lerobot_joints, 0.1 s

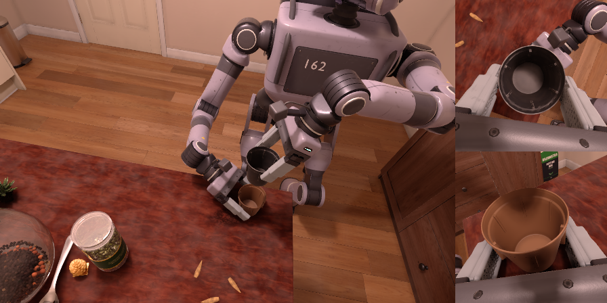R joints 11 22 -4 101 -99 71 -59, 475 -154 27, 36 85 -38, 92 -39 0, 73. L joints 97 -7 -77 62 -86 77 -7, 475 -155 222, 10 -46 -88, -98 -22 0, 73. Torso joints 264. Camera 834 -221 647, -65 -3 -76, -16 98 9
{"right_j1.pos": 11.3, "right_j2.pos": 22.0, "right_j3.pos": -3.8, "right_j4.pos": 100.6, "right_j5.pos": -99.2, "right_j6.pos": 71.3, "right_j7.pos": -58.7, "right_grip.pos": 77, "left_j1.pos": 97.2, "left_j2.pos": -7.0, "left_j3.pos": -76.6, "left_j4.pos": 62.2, "left_j5.pos": -85.9, "left_j6.pos": 76.8, "left_j7.pos": -7.0, "left_grip.pos": 78, "t1.pos": 263.8}

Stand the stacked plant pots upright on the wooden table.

{"right_j1.pos": 11.4, "right_j2.pos": 22.1, "right_j3.pos": -3.8, "right_j4.pos": 100.8, "right_j5.pos": -99.2, "right_j6.pos": 71.4, "right_j7.pos": -58.4, "right_grip.pos": 70, "left_j1.pos": 97.2, "left_j2.pos": -7.0, "left_j3.pos": -76.6, "left_j4.pos": 62.3, "left_j5.pos": -85.9, "left_j6.pos": 76.8, "left_j7.pos": -6.9, "left_grip.pos": 68, "t1.pos": 263.9}
